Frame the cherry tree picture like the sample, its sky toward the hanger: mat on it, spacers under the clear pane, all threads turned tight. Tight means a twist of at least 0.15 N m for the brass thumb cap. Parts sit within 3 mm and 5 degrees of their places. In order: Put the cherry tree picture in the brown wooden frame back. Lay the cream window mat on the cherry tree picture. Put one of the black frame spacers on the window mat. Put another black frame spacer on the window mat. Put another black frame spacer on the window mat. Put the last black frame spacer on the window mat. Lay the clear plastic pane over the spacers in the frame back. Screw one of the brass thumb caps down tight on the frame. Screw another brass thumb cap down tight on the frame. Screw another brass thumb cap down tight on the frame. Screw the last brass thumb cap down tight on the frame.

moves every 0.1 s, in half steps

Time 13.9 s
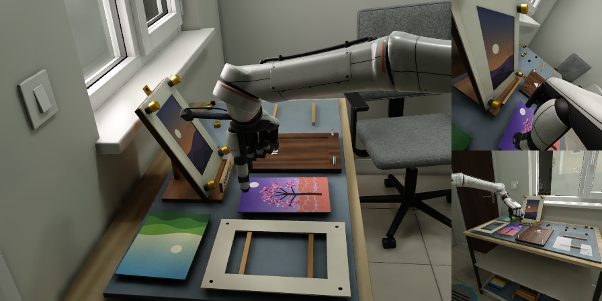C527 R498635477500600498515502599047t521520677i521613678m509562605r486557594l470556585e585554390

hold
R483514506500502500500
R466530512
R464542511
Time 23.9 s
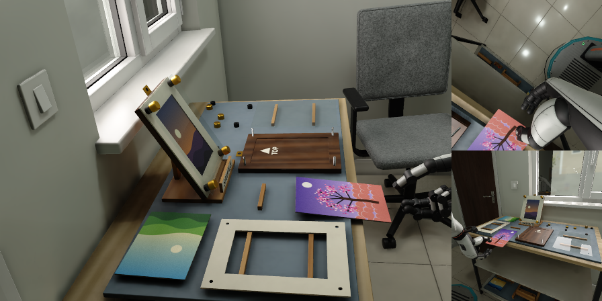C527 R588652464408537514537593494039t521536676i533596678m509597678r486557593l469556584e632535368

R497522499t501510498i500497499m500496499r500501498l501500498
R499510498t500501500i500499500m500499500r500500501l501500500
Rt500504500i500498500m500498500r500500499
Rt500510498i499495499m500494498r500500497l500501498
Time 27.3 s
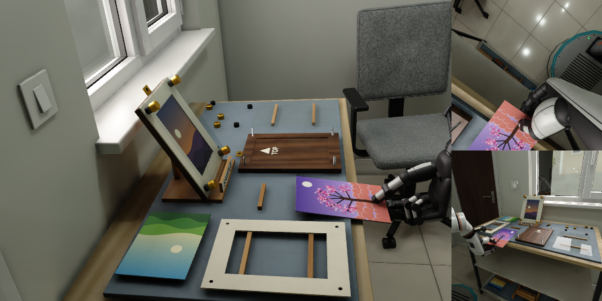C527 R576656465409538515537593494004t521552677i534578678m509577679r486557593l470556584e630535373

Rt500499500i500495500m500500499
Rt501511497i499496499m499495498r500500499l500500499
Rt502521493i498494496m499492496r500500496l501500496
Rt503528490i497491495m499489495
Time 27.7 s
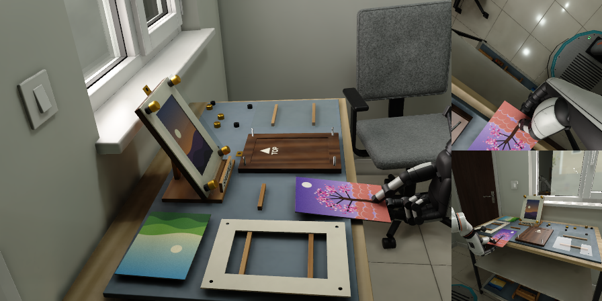C527 R576656465408537515537593494001t521553677i533575678m509575678r486557592l470556583e630535373

Rt503525490m499489494r500500496l501501496
Rt503524491i498490496m499488494r500500496l501501496
Rr500500496
Rr500501496l500501497
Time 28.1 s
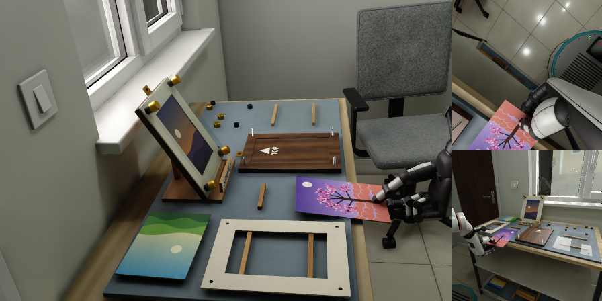C527 R576656465408537515537593494000t521555676i533575677m509575678r486557587l470557578e630535373

Rr499501496l500501497
R500494500499500504500
R502484499502500512500r499501496l500501497
R500466500504500518500
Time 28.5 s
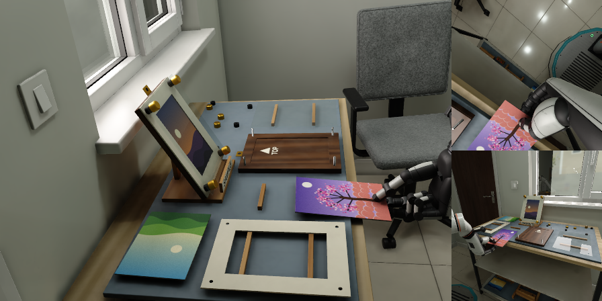C527 R576654465407533515533594495000t521555676i533575677m509575678r486558582l469558574e631535373

R494448500504500524500
R485432501503500526500r500502499l500501499
R480420503503500525500
R476420515504500522500
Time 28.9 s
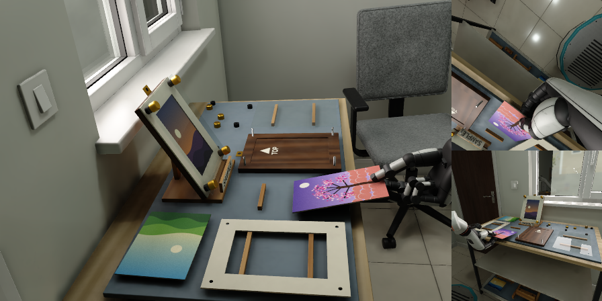C527 R573639466403516516515599497000t522555676i533574677m509573677r486560580l469559573e631535368

R473434531504500518500t502524491m499492496r500502499
R472454553502500512500
R473472573
R474488588
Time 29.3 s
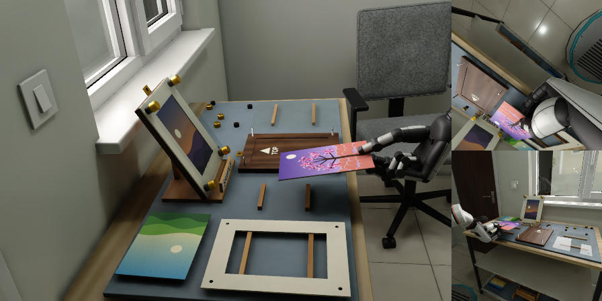C527 R567628477402507517507600498000t522555676i533574677m508573677r486561580l469560572e631535374

R476494594500502500500
R475494596501502497500
R475494594501502497500
R476494594499504498500
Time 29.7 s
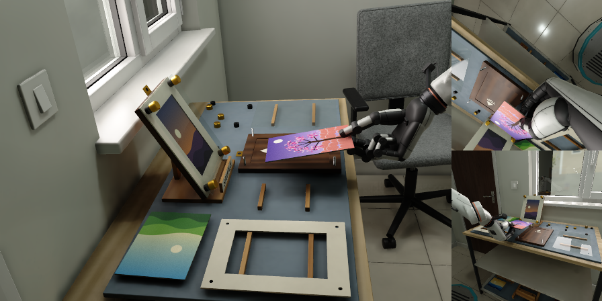C527 R561627498402509516509600498000t522555676i533574677m508573677r486561580l469560572e629540391

R476496594501504497500
R479496584501504497500
R485500571501504496500
R491504557500502494500t501524491
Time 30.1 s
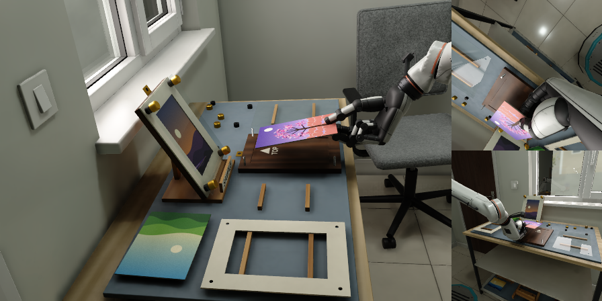C527 R557627516402512517511599498000t522555676i533574677m508573677r486561580l469560572e626547405

R497510544499502492500
R499510532500502494500
R501506521501502496500
R500504513
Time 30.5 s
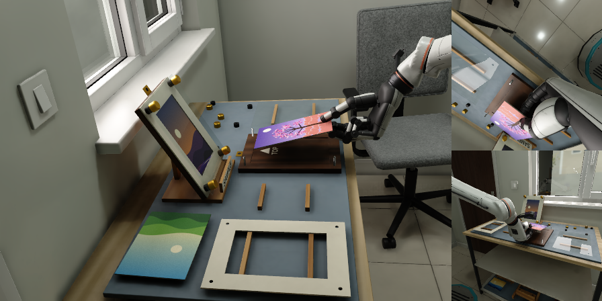C527 R556629524403517517517599497000t521555676i533574677m508573677r486561580l469560572e625551412

hold
R500500500500502500500
R501496497
hold
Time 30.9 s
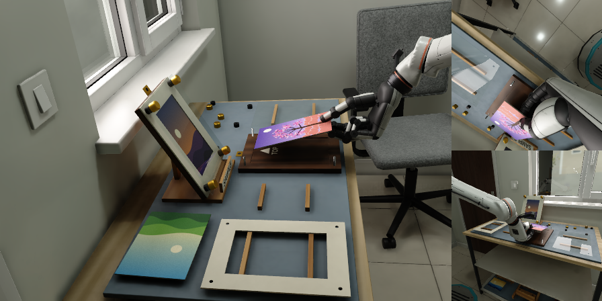C527 R556630525403517518517598497000t521555676i533574677m508573677r486561580l469560572e625552412

R499506496500502500500
R492518496499504498500
R490524495499506498500
R492518496499504498500
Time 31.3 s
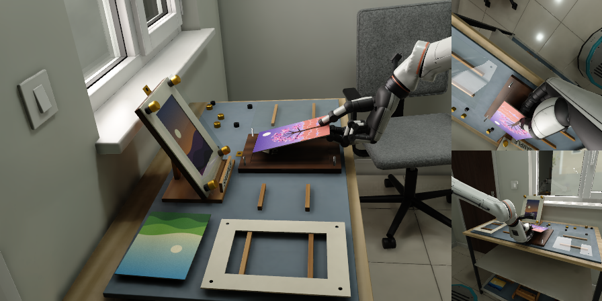C527 R555633525404518520518598496000t521555676i533574677m508573677r486561580l469560572e624551412

R497510497499502498500
hold
hold
hold
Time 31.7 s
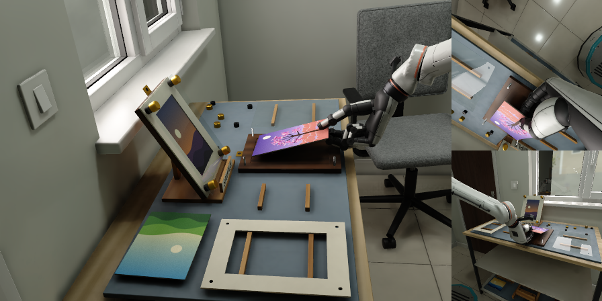C527 R555635525404519521519598495000t521555676i533574677m508573677r486561580l469560572e624552412

Rt500524491i498492497m500493497
hold
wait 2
R501500496
R500502494500498500500
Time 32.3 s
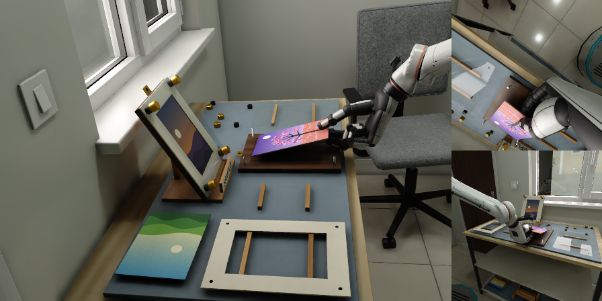C527 R555635524404520521519598495000t521555676i532575677m509573677r486561580l469560572e624551412

R501504496
R501508497
R499510498
R499508498
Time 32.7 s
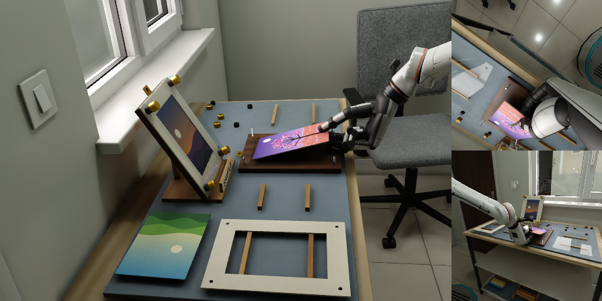C527 R555637524404520520519598495000t521555676i532575677m509573677r486561580l469560572e623552413

R499506498
R499506498501500496500
R499504498497500486500
R497502499496500478500
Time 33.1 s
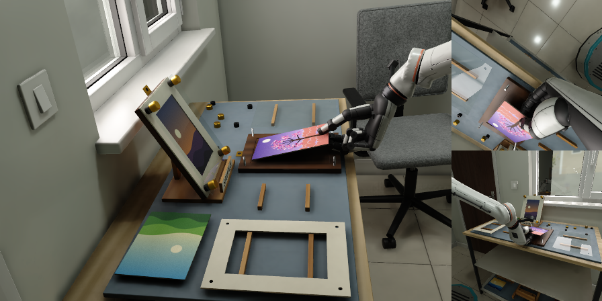C527 R555639524405524520523597494000t521555676i532575677m509573677r486561580l469560572e623552413

R494500500496500476500
R490498502496500476500
R489500500495500474500
R491500499494500472500
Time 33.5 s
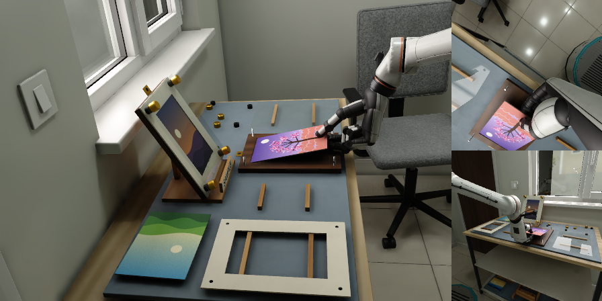C527 R553640524411542519541591491000t521556676i533575677m509575678r486561580l469560572e619553413

R494500500495500468500t500523491i499492497m499490495
R494502500494500466500
R493502498493500464500
R495504498493500464500
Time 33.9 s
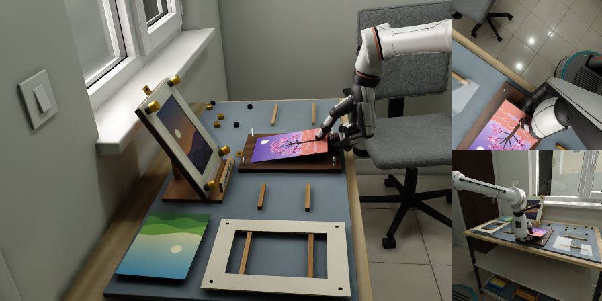C527 R553641524424563516562578487000t521557676i534577678m508576678r486561580l469560572e613557416

R496502499495500468500
R496504499495500474500t500521491i497488495m499487493
R497504499495500481500
R499504498497500486500t500520492i497485494
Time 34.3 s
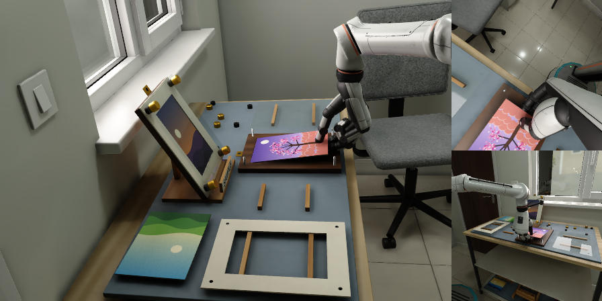C527 R553643524437576514575565485001t521557675i534580679m508577679r486561580l469560572e607562420

R499502498499500492500
hold
R501502497
hold
Rt500515495i497488496m500489495
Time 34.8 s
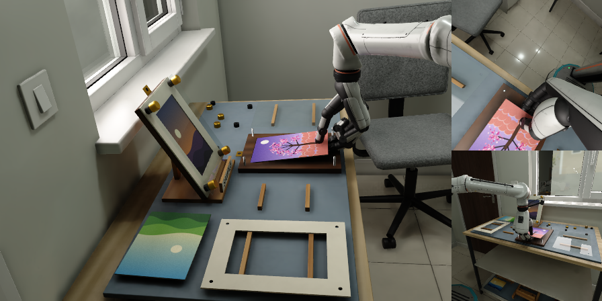C527 R553643524438578514576563484001t521557675i534580679m508577679r486561580l469560572e606563420

R497500499499500492500t500505499i499496499m500496499
R495500498498500488500t500499500i500501500m500501500
R493498498498500488500t500499500
R491496499498498488500t500498500i500500499m499501499
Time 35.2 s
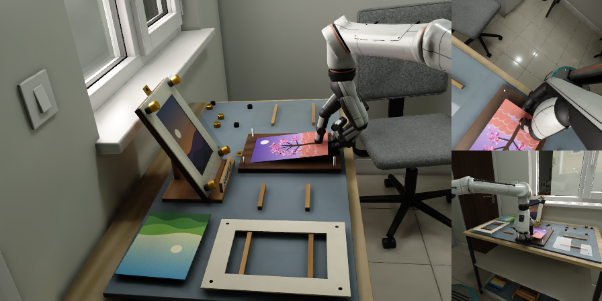C527 R553643524443582513580558483006t521556675i535584680m508580680r486561580l469560572e604565422

R493496498498498488500t500497500i500500499m499501499
R493496498498500490500t500493500i499504499m500506498r500499502l500499502
R493496498498500490500t500484501i499509499m500512498r500500505l500500504
R495496498498500490500t501477501i499511498m501518498r500499506l500498505
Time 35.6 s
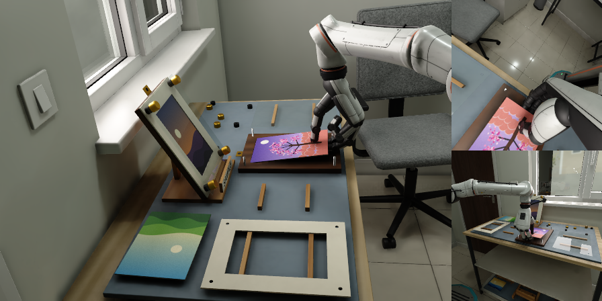C527 R552642524450586511584551483025t521544676i534591678m508589678r486561583l468559575e601570424

R497496499499500492500t501485501i499510499m501512499r500495506l501497508
R499496498499500492500t500496501i500504500m501504500r500496506
R499498498499500492500m500501501r500498506l501500504
R499498498499500492500m500499501r500501505l501500502
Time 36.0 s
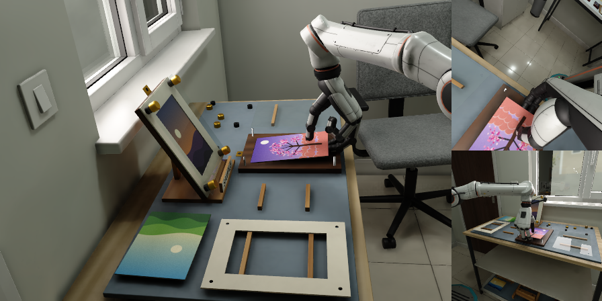C527 R552642524456589511587545483041t521535677i534597678m509597678r486557591l469556582e598574426

R499496498498500490500t500502500r500500503l501500502
R501496497497500492500m500499500r500500502
R506498498499500496500i500499500l500499501
R512496498
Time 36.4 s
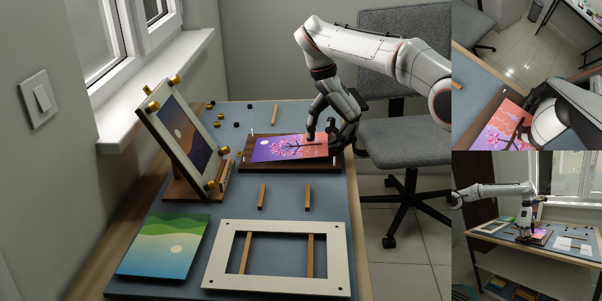C527 R553642524460591509590541482039t521536677i534597678m509597678r486557593l470556584e596578428

R515492495
R515490495
R511490496
hold
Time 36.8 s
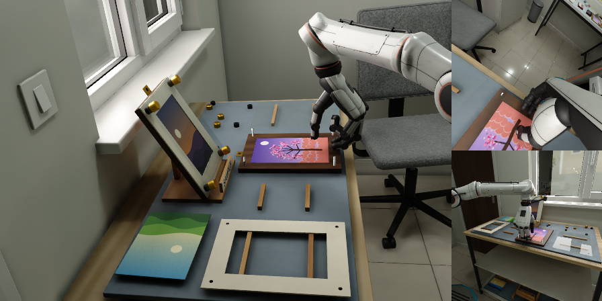C527 R555640524460591510589541482039t521536677i534596678m509597678r486557593l469555584e597575427

R503496497
hold
hold
hold
R501470497
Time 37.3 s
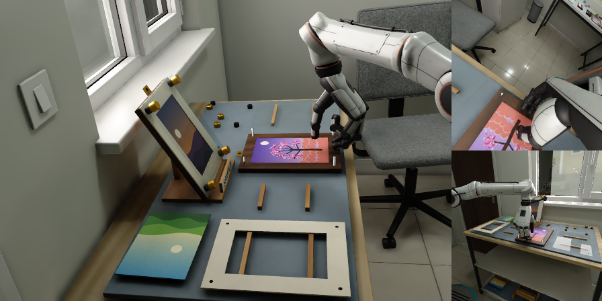C527 R555640524460591510589541482039t521536677i534596678m509597678r486557593l469555584e597575427

R497446492499498498500t500499500i500501500m500501500
R489442470503488497500
R477460442502478495500i500502500
R469472420504472492500t500499500i500501500
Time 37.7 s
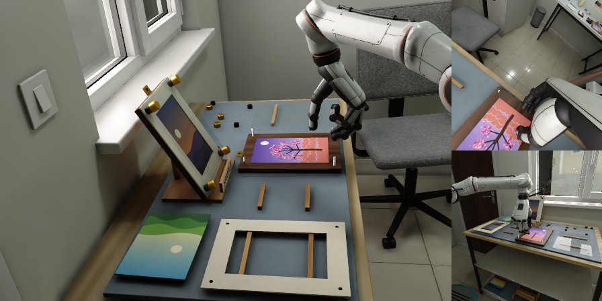C527 R553630518461592507591539490041t521536677i534597678m509598678r486557593l469555584e597569421

R464488411505468492500i500501500m500501500
R461496404505466492500t500499500i500501500
R459496398505464490500
R460496400505464490500t500498500i500501500m500502500
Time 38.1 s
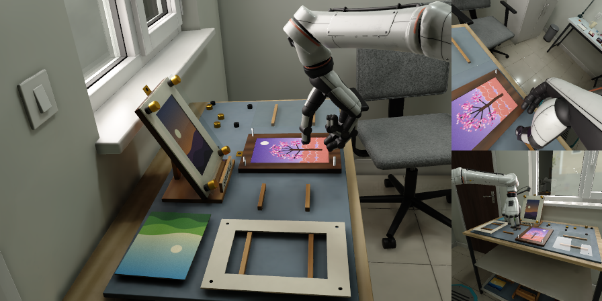C527 R544629497466594502593533516043t521535677i534599678m509598678r486557593l469555584e599553403

R460496400505464490500t500499500m500501500
R458496396505462490500t500498500i500502500m500502500
R457496399505462490500i500501500m500501500
R458496400505464490500t500498500i500502500m500502500
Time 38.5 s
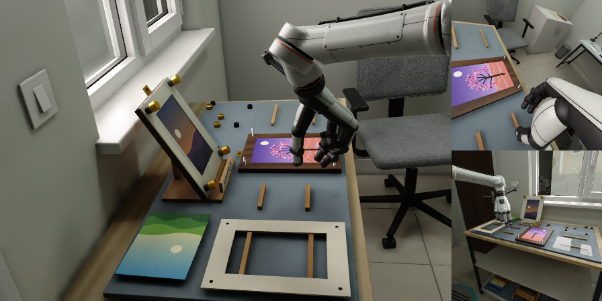C527 R535628475473596498586525544046t521533677i534600678m509600678r486557593l469555584e601544388

R458496400503464490500i500501500m500501500
R459498398504464492500t500498500i500502500m500502500
R459498398504464492500i500501500m500501500
R459496398503462490500t501498500i500502500m500502500
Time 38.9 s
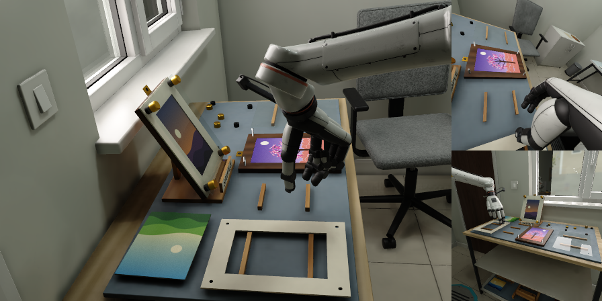C527 R526628453481598495572517567050t521531677i534602678m509602678r486557593l469555584e605540377

R458496400503462490500i500501500m500501500
R457498399504464492500t500498500i500502500m500502500
R459498398504464492500t500499500i500501500m500501500
R460498400504462492500t500498500i500502500m500501500
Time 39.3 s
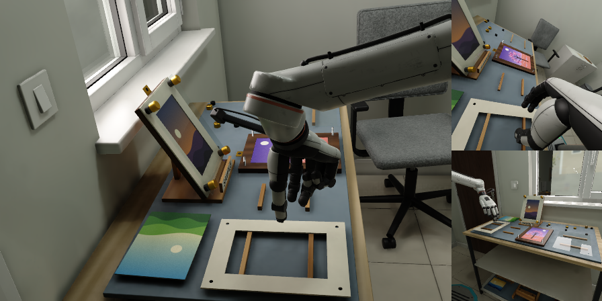C527 R517628430490599495551509585053t521529677i534604678m509604678r486557593l469555584e606538369

R458498400504464492500t500499500i500501500
R458498400504464492500t500498500i500502500m500502500
R460498402504464492500
R470508424502472495500
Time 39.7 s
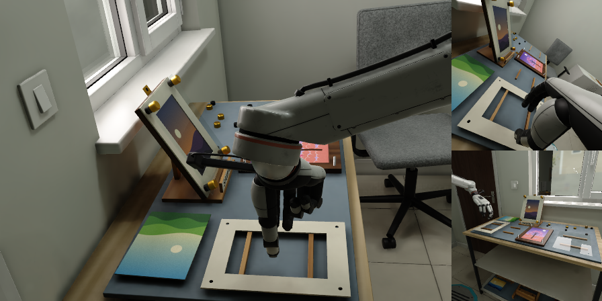C527 R508628408498600498526502597057t521528677i534606678m509606678r486557593l469555584e606538363

R482520456499484498500
R494526483497492499500
R499520498498498501500
R501512502
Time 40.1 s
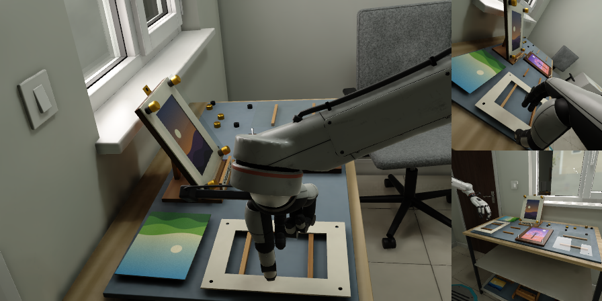C527 R506632402500600499518501598057t521527677i534606678m509606678r486557593l469555584e604539362

R503504501
hold
hold
hold
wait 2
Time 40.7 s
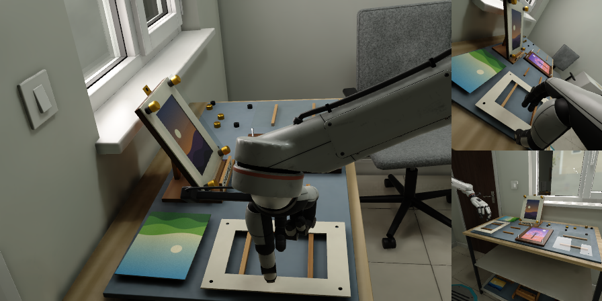C527 R506633402500600498519502598057t521527677i534606678m509606678r486557593l469555584e604539362

R503498503
hold
hold
hold
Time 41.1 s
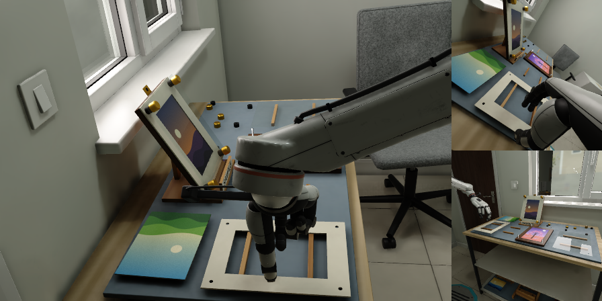C527 R506633403500600498519502598057t521527677i534606678m509606678r486557593l469555584e604539362

R501520502
R503542503
R504550505
R503544503
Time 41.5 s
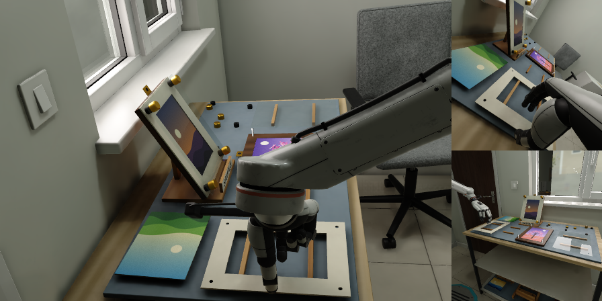C527 R506642403500600498518502598057t521527677i534606678m509606678r486557593l469555584e602539363

R503536501
R503528501
R503522501
R503516501
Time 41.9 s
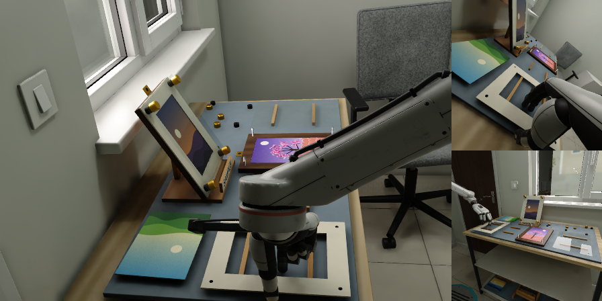C527 R506648403500600498519502598057t521527677i534606678m509606678r486557593l469555584e600540363

R502508499
hold
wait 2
Rt500506500i500495500m500494500
hold
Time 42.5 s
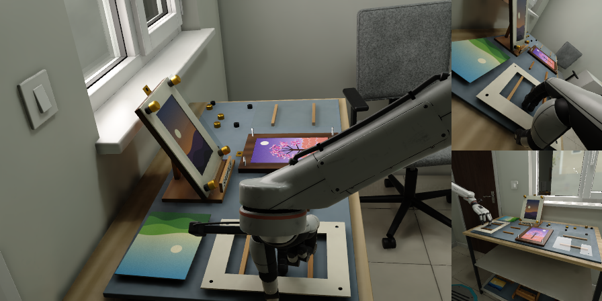C527 R506649403500600499519501598056t521528677i534605678m509606678r486557593l469555584e599541363

Rt500506500i500494500
Rt500505500i500494500m500494500
Rt500504500i500494500m500494500
Rt500504500i500494500m500494500
